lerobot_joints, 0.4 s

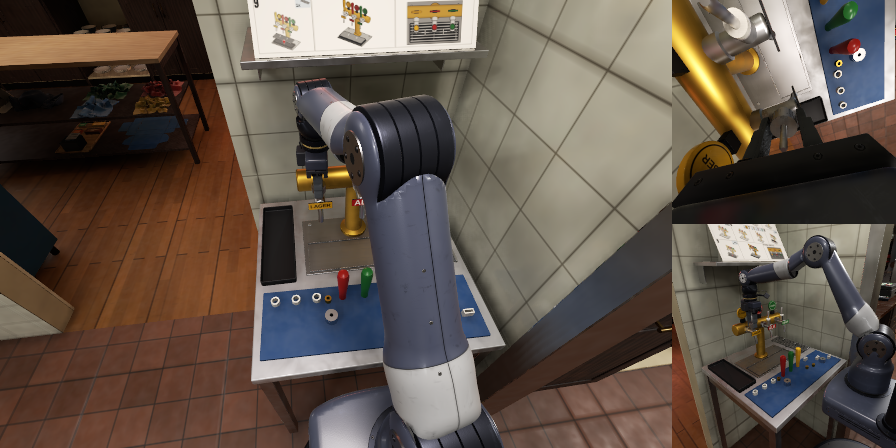R joints -11 43 58 0 79 106, 601 109 257, 0 0 -100, -100 9 0, 37. Torso joints 511. Base. Head -8 47. Camera 20 143 756, 67 -9 -74, -13 -99 0
{"j1.pos": -11.3, "j2.pos": 42.9, "j3.pos": 57.7, "j4.pos": 0.1, "j5.pos": 79.3, "j6.pos": 106.5, "grip.pos": 33, "t1.pos": 511.1, "forward.pos": 0.0, "left.pos": 0.0, "turn_left.pos": 0.0, "pan.pos": -7.6, "tilt.pos": 47.4}

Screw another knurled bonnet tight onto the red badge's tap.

{"j1.pos": -11.0, "j2.pos": 42.9, "j3.pos": 57.8, "j4.pos": 0.1, "j5.pos": 79.4, "j6.pos": 106.7, "grip.pos": 39, "t1.pos": 511.1, "forward.pos": 0.0, "left.pos": 0.0, "turn_left.pos": 0.0, "pan.pos": -7.6, "tilt.pos": 47.4}
